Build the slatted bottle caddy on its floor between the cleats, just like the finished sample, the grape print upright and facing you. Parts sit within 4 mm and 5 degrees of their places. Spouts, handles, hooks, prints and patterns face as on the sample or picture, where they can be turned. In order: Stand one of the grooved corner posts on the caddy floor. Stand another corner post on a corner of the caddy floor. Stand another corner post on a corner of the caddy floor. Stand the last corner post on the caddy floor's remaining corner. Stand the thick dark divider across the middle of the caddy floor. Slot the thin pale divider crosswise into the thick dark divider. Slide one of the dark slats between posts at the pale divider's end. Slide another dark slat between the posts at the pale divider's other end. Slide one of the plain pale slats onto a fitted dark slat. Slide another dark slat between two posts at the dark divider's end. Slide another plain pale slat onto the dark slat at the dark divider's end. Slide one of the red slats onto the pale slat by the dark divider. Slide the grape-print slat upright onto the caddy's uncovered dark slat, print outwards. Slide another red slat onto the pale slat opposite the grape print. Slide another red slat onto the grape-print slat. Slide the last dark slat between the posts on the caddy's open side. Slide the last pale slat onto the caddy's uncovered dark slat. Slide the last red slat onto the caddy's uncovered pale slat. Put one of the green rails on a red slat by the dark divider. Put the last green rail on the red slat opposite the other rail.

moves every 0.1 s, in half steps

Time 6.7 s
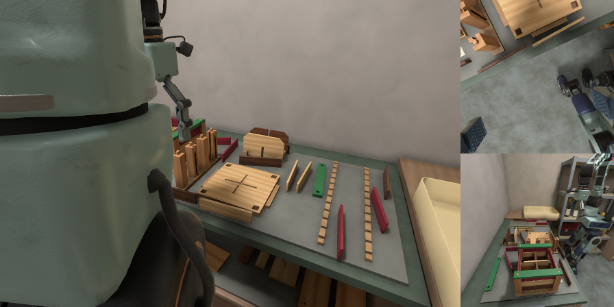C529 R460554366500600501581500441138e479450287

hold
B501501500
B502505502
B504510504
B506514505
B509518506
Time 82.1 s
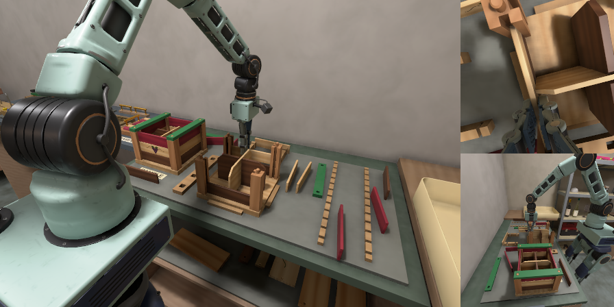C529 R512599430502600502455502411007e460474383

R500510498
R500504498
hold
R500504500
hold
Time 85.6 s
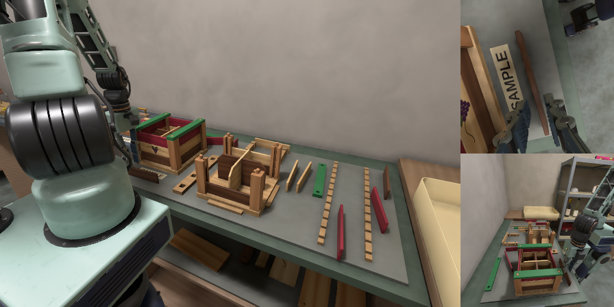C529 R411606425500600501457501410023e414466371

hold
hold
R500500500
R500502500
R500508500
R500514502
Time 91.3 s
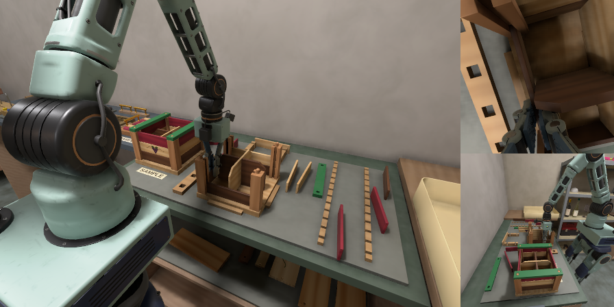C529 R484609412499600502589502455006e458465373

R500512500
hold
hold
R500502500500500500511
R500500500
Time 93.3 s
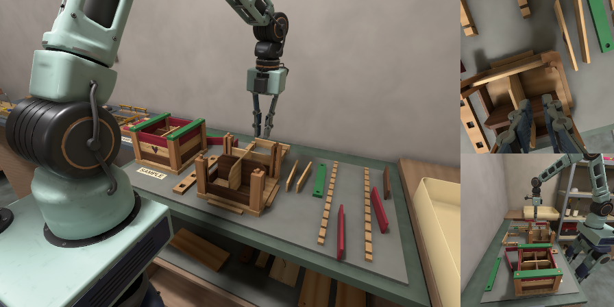C529 R527574411499600501587501451017e466462364

R618514499502504498500
R614538498502504498500
R608564499500504498500
R588590500
R562606501502502498500
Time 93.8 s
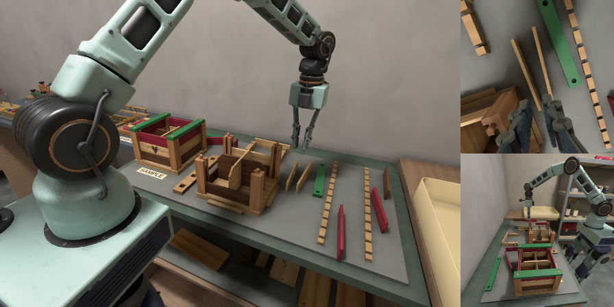C529 R556587411499600500586501449017e487479372

R533602499501502496500
R510582500
R498552502
R498528502
hold
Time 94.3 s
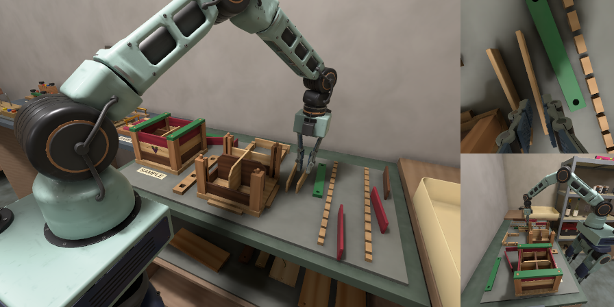C529 R561605411500600500585500448017e494489376

R500502500
hold
hold
R500508500
R500516500
R500524500
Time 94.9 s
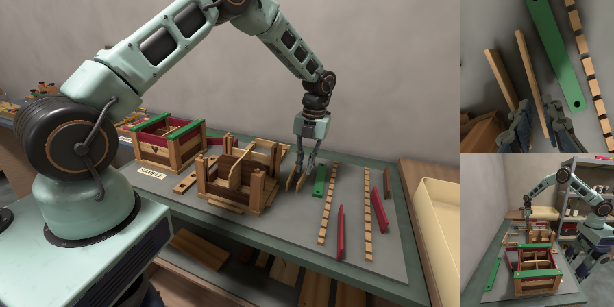C529 R561607411501600500585500448017e495490376

R500530500
R500530500
R500526500
R500518500
R500510500500500500490
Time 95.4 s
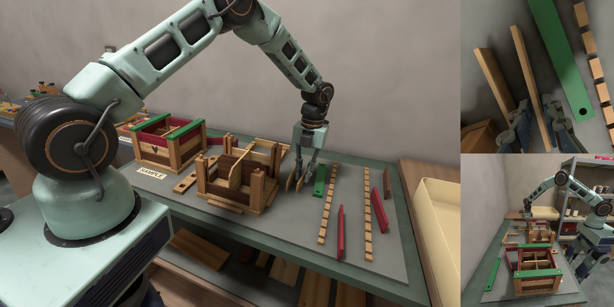C529 R561614411501600500585500448017e496494377

hold
hold
hold
R500498500
R500492500
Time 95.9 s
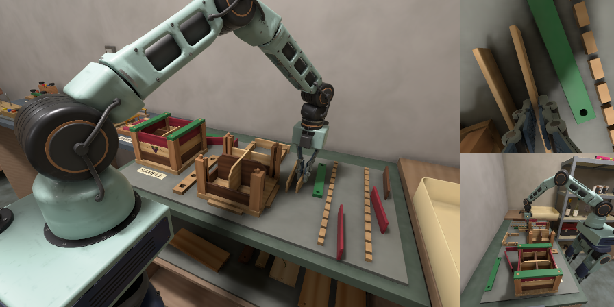C529 R561615411501600500585500448007e497494378

R500482500
R500458500
R498432500
R492408500
R480392500e460442484
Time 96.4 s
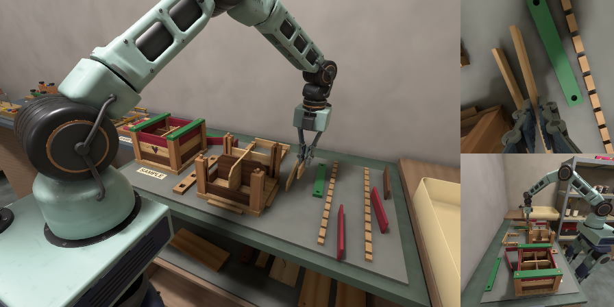C529 R560597411501600501585500448007e492486375

R453386500e440430480
R425386502500498502500e427420473
R402398501500496500500
R390418503498496500500
R386448502498496502500
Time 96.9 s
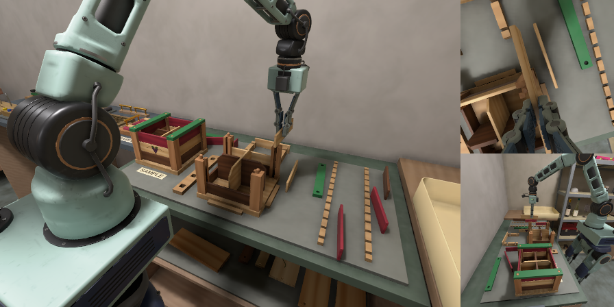C529 R536571411501600501587499450007e472465366

R384474502498496502500
R384492500498496502500
R382498503498496502500
R386500502
R386500502498496502500
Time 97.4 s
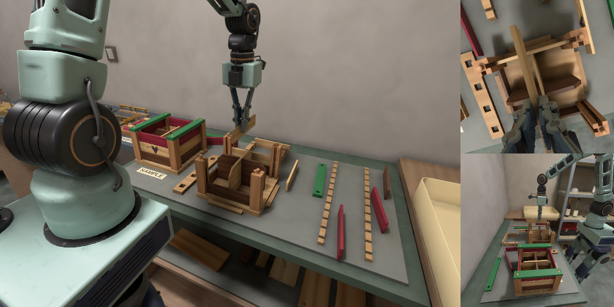C529 R504569412501600501588500453007e455454355

R392504501
R402510501500496500500
R431526501
R457542501
R482542502
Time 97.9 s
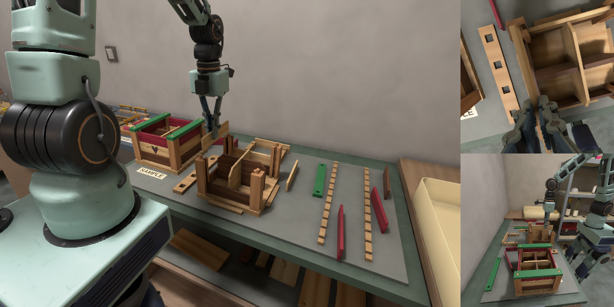C529 R485576412501600501589499455007e448452351

R494526501
R500512498500500502500
hold
hold
hold
R500504502
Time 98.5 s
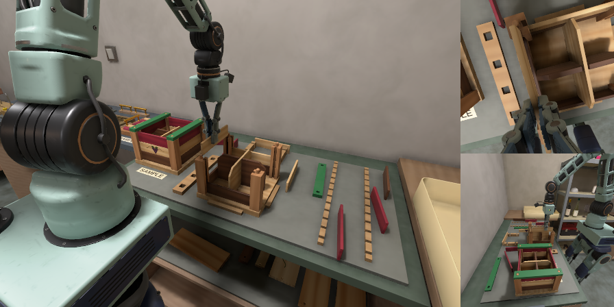C529 R484578412500600501589500455007e449453353

R500508502500500502500
R500510502
R500508500
R500508500
R500510500
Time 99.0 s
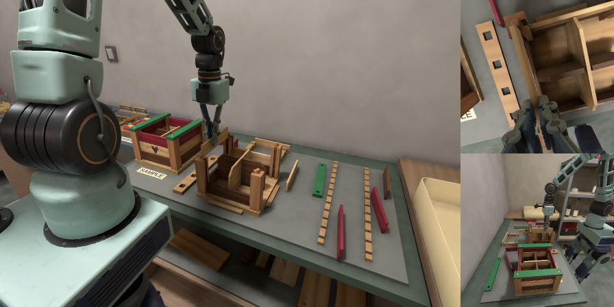C529 R484580412499600501589501455007e450453355

R500518500
R500528500
R500540500
R500552500
R500556498
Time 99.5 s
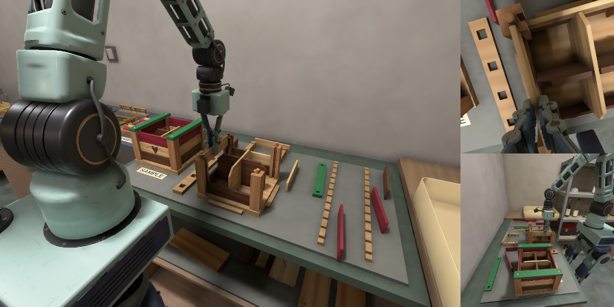C529 R485589412499600501589501455007e452456361

R500554498
R500542500
R500532500
R500522500
R500512500
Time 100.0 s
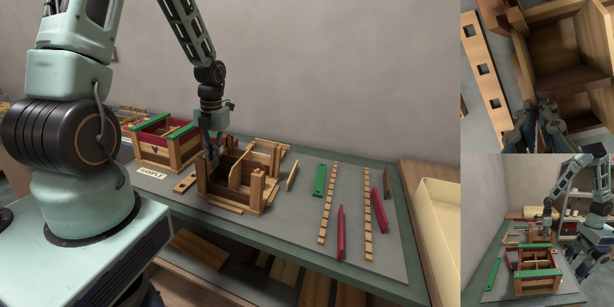C529 R485600412499600501589501455007e455461368

hold
hold
R500502500500498500510
R500500500
R500494500
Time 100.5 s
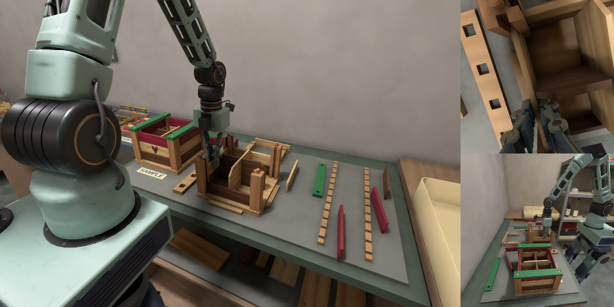C529 R485601412499600501590501456015e455461368

R500482500
R500458500
R499434504
R496424517
R492428539
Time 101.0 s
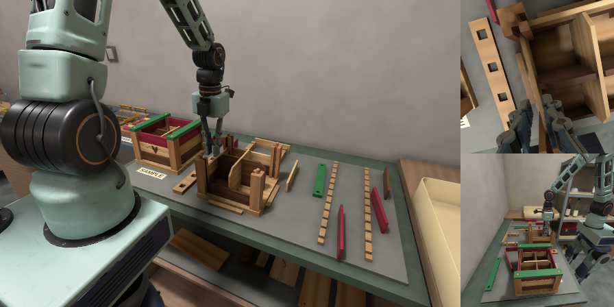C529 R484588414499600501590501456017e451456360

R486452568500498500500
R485476591500498498506
R488492607498496498500
R499502609
R517520607502496500500e511556579
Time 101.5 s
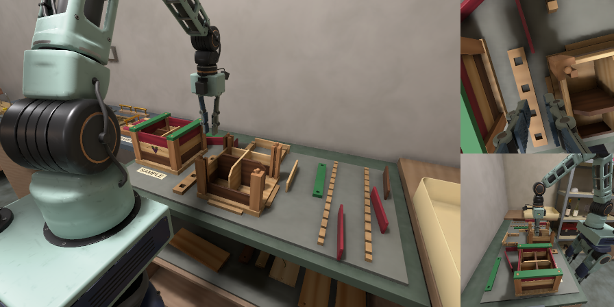C529 R482580438500600500591500458023e450462371

R532540604e520568584
R547566596502498500500e535584587
R560586589502496500500e545598585
R561588575
R551578559
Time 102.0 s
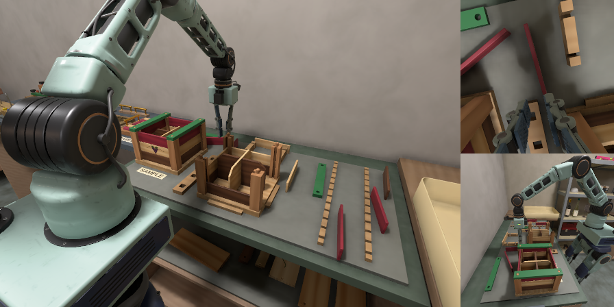C529 R494598463500600499592500461023e459486394

R534552536
R518526517
R509508504
R502502502502498500500
R500502500
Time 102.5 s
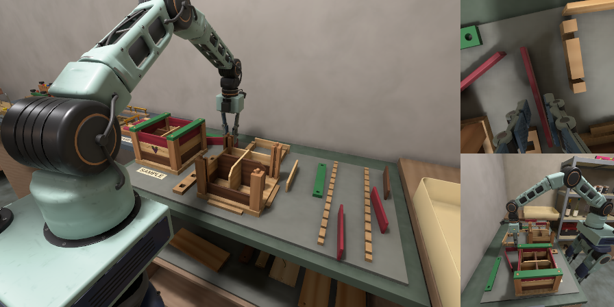C529 R499605468500600500592500461023e463495398

hold
hold
R500506500
R500512500
R500520500
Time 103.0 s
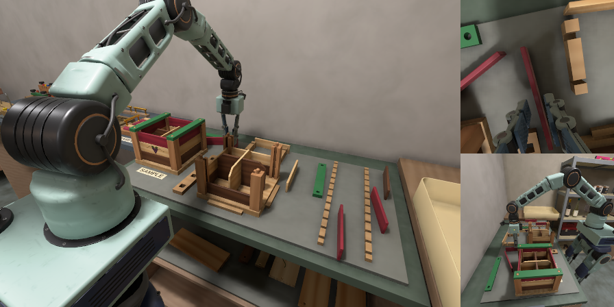C529 R499607468500600501592500461023e463495399

R500526500
R500526500
R500520500
R500512500
R500508500500500500485
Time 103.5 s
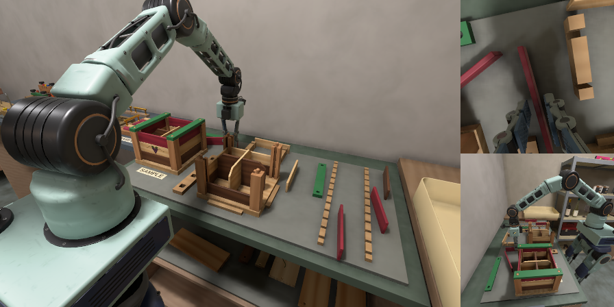C529 R499613468500600501592500461023e464498400

hold
hold
hold
R500498500500500500497
R500494500
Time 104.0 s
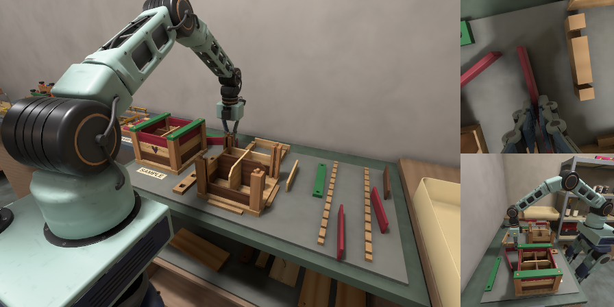C529 R499613468500600501592500461006e464498400

R500486500
R497464497
R492440491
R478414476500502500500
R463400459
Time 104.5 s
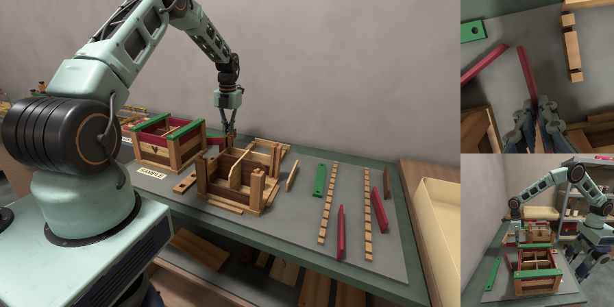C529 R496598464500600501592500461006e461489396

R448392438500502500500
R442394420498504500500
R450406410498504500500
R461422406498504500500
R481450400
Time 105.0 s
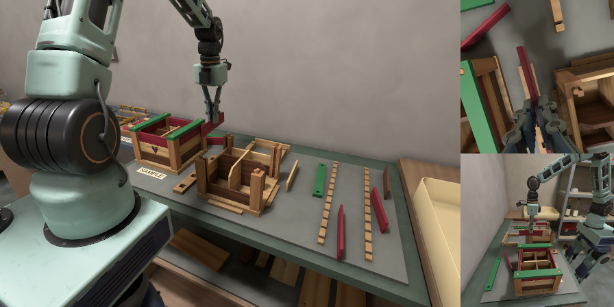C529 R483573442501600502591500458006e450463373

R498474396496504501500
R513490399
R521500408498504502500
R520512430
R513522456
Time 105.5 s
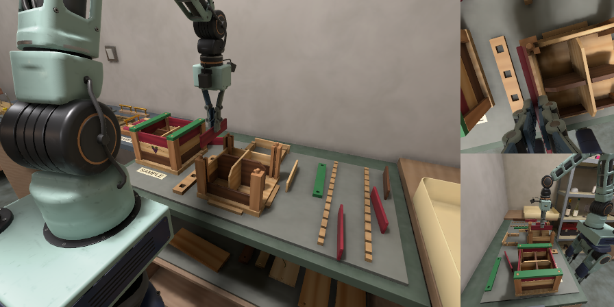C529 R486572419500600502590501455006e449453355

R506526480
R502522491
R502512498
hold
hold
hold
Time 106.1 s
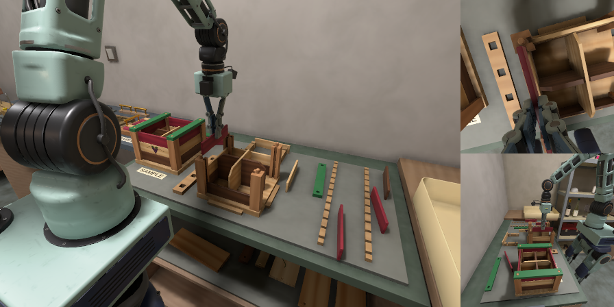C529 R487576417500600501590500455006e450454356

R500504502
R500510502500500502500
R500510502
R500508500
R500510500
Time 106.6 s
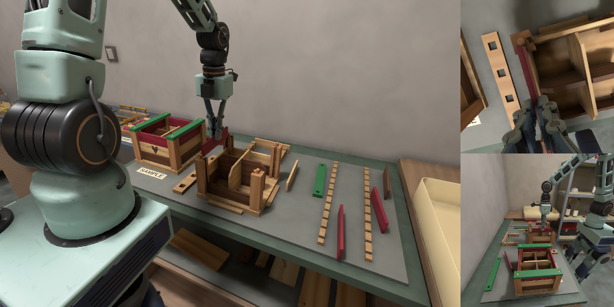C529 R487578417499600501590501455006e451455357

R500512500
R500514500
R500518498
R500528500
R500534500
